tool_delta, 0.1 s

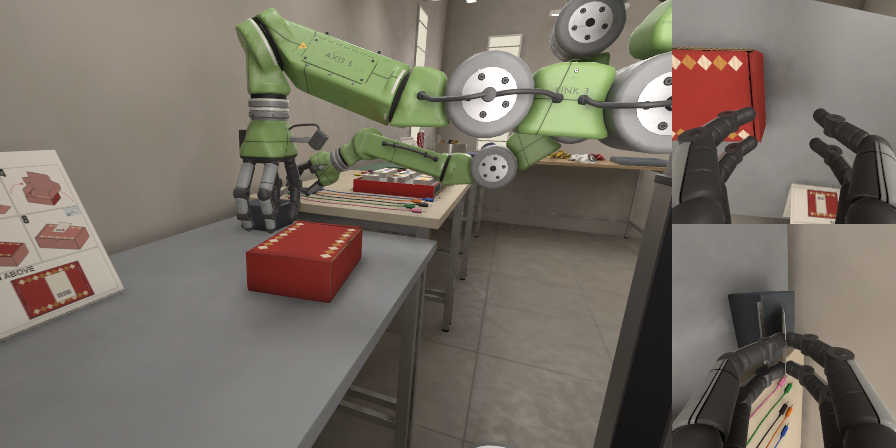R -115 169 1074, -79 50 36, -45 -87 21, 0, tips 18 -3 146, 18 8 146, -18 7 147, -18 -4 145. L -100 143 580, 0 100 0, -29 0 -96, 60, tips 19 38 146, 18 -38 146, -18 -38 147, -18 38 146. Base. Camera 300, 1 25 97, 100 -2 0

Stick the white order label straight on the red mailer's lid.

R500518469500500500501t500512494i500481490m500480490r500515492 L499500500t500500500i500500500m500500500r500500500 B500500500
